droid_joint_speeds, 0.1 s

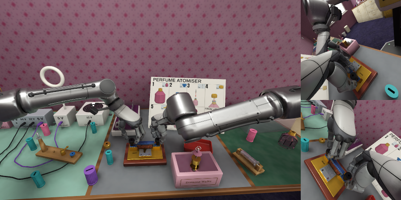R joints 95 57 -93 128 54 -61 84, 598 -60 892, -1 0 -100, 94 35 -1, 32, tips 15 27 134, 25 75 136, 7 75 135, -11 44 71. L joints 87 51 -73 99 124 -64 -50, 599 56 893, 1 0 -100, 34 94 0, 32, tips 15 -27 134, 26 -75 135, 7 -75 135, -11 -43 71. Torso joints 570. Base. Camera 148 -4 1300, 89 -4 -45, -5 -100 0

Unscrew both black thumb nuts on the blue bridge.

[0.12, -0.53, 0.11, -0.12, 0.47, -1.42, 1.82, 0.69, 0.000, 0.000, 0.000, 0.000, 0.000, 0.000, 0.000, 0.000, 0.000, 0.000, 0.000, 0.000, -0.01, -0.64, 0.28, -0.85, 0.18, -1.52, -1.72, 0.69, 0.000, 0.000, 0.000, 0.000, 0.000, 0.000, 0.000, 0.000, 0.000, 0.000, 0.000, 0.000, 0.002, 0.000, 0.000, 0.00]
